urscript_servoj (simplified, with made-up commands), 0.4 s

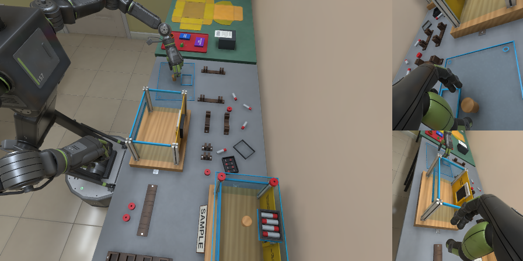R joints 75 85 -61 109 121 -72 -43, 392 -323 312, 3 8 -100, 42 90 9, 25, tips 15 27 124, 24 66 125, 6 67 125, -10 40 66, -21 39 60. L joints 76 64 -102 76 127 -42 -65, 505 363 66, 0 0 -100, -58 81 0, 54, tips 15 -12 124, 24 -81 125, 6 -81 125, -10 -40 66, -22 -39 59. Torso joints 451. Base. Camera 701 -570 892, -3 55 -83, 100 9 3
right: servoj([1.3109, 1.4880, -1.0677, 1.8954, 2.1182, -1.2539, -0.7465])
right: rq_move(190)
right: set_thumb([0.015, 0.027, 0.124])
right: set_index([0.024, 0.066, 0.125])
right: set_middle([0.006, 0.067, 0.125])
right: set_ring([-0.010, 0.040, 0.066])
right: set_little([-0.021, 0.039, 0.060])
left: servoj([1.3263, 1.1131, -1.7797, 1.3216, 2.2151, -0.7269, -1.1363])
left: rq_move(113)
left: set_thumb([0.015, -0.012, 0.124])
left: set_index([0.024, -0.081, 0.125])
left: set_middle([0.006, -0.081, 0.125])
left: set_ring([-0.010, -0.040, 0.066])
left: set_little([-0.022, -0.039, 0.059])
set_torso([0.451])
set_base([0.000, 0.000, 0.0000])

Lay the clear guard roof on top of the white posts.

right: rq_move(189)
right: set_thumb([0.015, 0.026, 0.124])
left: servoj([1.2388, 1.0746, -1.7480, 1.2591, 2.2509, -0.6942, -1.2068])
left: rq_move(151)
left: set_thumb([0.015, -0.020, 0.124])
left: set_index([0.024, -0.073, 0.125])
left: set_middle([0.006, -0.073, 0.125])
set_base([0.000, 0.000, 0.0004])
